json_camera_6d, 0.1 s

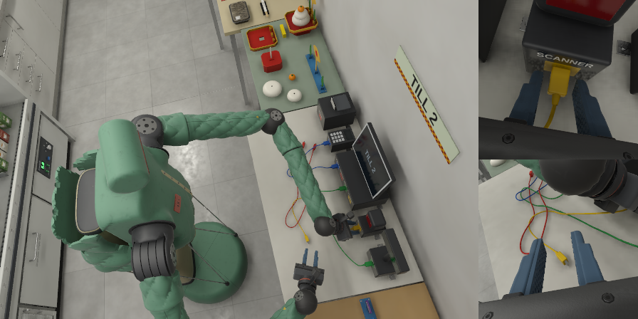R 292 380 1405, 25 -66 71, 97 18 -18, 29. L 513 306 1544, 78 17 60, 18 86 -47, 34. Base. Camera 2468, -15 -45 -88
{"right": {"position": [0.292, 0.380, 1.405], "rotation": [0.011, -0.733, -0.680, 0.968, 0.179, -0.177], "gripper": 0.029}, "left": {"position": [0.513, 0.306, 1.544], "rotation": [0.602, -0.475, -0.642, 0.178, 0.863, -0.472], "gripper": 0.034}, "base": [0.000, 0.000, 0.000]}

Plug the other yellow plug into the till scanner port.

{"right": {"position": [0.297, 0.376, 1.436], "rotation": [-0.061, -0.847, -0.528, 0.985, 0.035, -0.170], "gripper": 0.029}, "left": {"position": [0.498, 0.301, 1.529], "rotation": [0.608, -0.472, -0.639, 0.169, 0.863, -0.477], "gripper": 0.034}, "base": [0.000, 0.000, 0.000]}
